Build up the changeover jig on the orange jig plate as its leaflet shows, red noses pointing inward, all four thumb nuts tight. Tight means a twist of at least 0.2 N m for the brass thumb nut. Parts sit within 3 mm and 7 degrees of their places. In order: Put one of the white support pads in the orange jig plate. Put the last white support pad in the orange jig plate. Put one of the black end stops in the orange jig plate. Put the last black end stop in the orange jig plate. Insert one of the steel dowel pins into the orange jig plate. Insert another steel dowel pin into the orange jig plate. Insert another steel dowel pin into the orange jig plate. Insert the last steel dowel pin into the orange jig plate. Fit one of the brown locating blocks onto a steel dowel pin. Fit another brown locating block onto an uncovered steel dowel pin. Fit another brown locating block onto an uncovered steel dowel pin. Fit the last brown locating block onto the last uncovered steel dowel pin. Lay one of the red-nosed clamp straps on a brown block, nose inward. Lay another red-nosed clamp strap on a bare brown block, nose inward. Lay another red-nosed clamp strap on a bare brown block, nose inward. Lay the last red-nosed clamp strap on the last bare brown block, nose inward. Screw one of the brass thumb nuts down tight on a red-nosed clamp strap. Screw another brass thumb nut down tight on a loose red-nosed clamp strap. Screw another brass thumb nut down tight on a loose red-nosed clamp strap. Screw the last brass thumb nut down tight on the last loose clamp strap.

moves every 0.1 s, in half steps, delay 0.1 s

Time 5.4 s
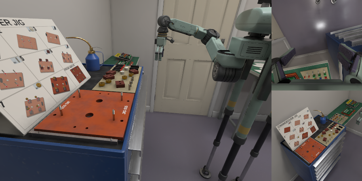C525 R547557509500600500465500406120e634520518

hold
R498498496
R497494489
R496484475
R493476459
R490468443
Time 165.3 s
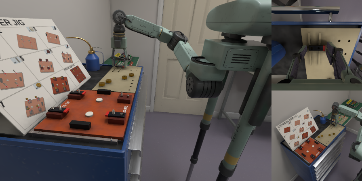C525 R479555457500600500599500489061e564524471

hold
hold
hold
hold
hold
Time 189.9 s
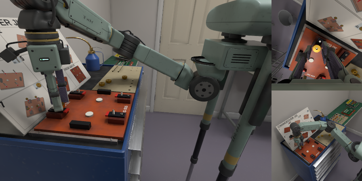C525 R450548333500600500445500583032e492522405

R500500500500378500500e503494503
R500500500500380500500
R501498501500378500500
R500502500500378500500e503496503
R499500499499380501500
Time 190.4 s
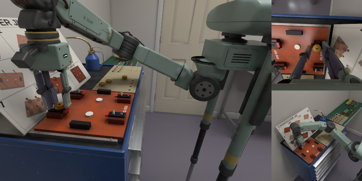C525 R450548333500600500401500486032e492522405

R500498500500378500500e500502500
R500500500500378500500e501494499
R500502500500378500500
R501498501500376500500e499504499
R500500500500376500500e501494499
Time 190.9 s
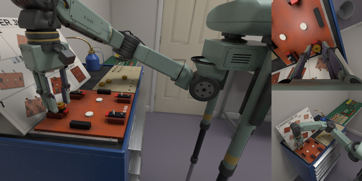C525 R451548333500600500470500405032e492523405

R500500500500380500500
R500500500500380500500
R500502500500386500482
R500502500500428500500e499504499
hold
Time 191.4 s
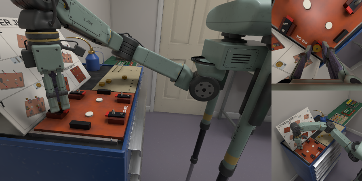C525 R451548333500600500560500420031e491524405

R500500500
Re501492499
R500500500500500500500
hold
hold
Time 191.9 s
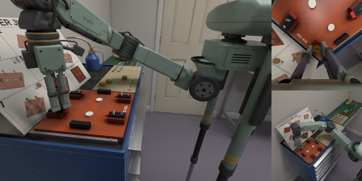C525 R451548333500600500564500423023e491523405

R500500500500508500500
R500500500500550500500e510478504
R500500500500596500500
R500500500500618500500
R499500499500620500500
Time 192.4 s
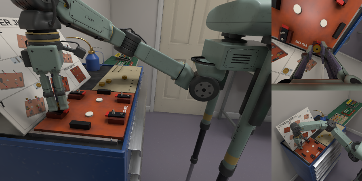C525 R451548333500600500510500401023e494518406

R499500499500620500500e507484501
R499500499500620500500
R499500499500624500500
R499500499501622501500
R497500500501622501500e510482498
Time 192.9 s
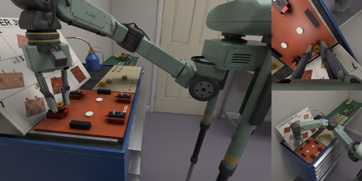C525 R451548333500600500422500438023e496514407

R499500501500622500500e499502499
R499498501500624500500
R499498501500620500500e497504500
R499498501500622500500
R499498501500624500500e499502499
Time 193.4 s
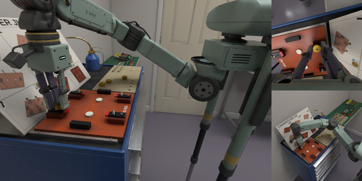C525 R451548333500600500416500554023e497512407

R499498501500622500500e499502499
R499498501500624500500e497502497
R499498501500622500500e500498500
R500498503500622500500e499500499
R500498503500622500500e500500500
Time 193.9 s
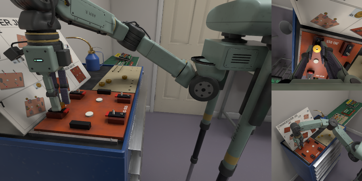C525 R450549333500600500501500600023e497513407

R501498501500622500500e501496499
R501498501500620500500e499498499
R501498501501622499500e501498499
R501498501500622500500e499502499
R501498501500614500500
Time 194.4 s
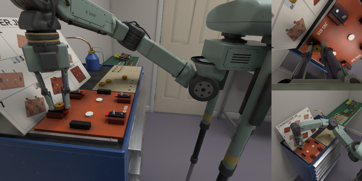C525 R450549333500600500590500543023e497512407

R501498501500572500500
R500498500500528500500
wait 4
R501496499
hold
hold
R501496499500500500510
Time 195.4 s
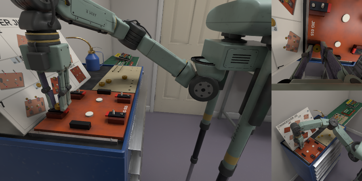C525 R450549333500600500600500501023e498511407

R501496499500490500509
R500498500500450500500
R499502501501406499500
R499502501501384499500
R500500500500378500500
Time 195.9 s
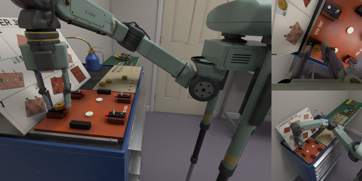C525 R450548333500600500589500546032e496513406

R500500500500378500500e483532498
R500502500500378500500
R500502500500380500500
R501500501500376500500
R501500499500380500500e497506497
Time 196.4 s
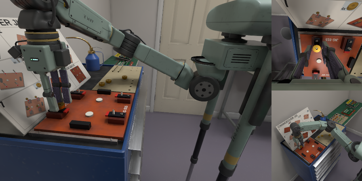C525 R450548333500600500497500600032e492521406

R500502500500380500500e500500500
R500500500500378500500
R500500500500380500500e500498500
R500500500500380500500
R501498501500378500500e499504499
